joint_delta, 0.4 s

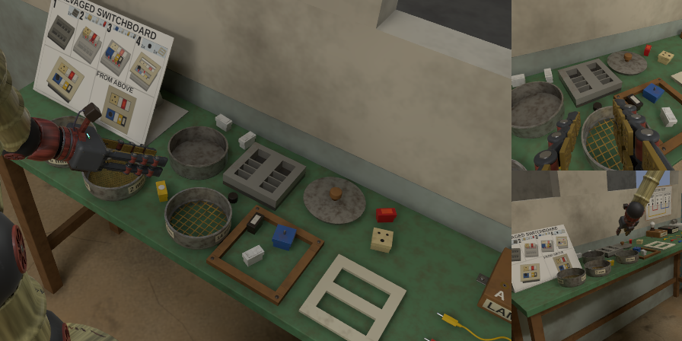R joints -59 -4 57 96 -79 58 -41, 477 287 210, 78 -32 -53, -34 -94 7, 38. Torso joints 257. Camera -44 -421 1056, 55 44 -71, 67 -75 5

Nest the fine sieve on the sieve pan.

R542524485486433307400501
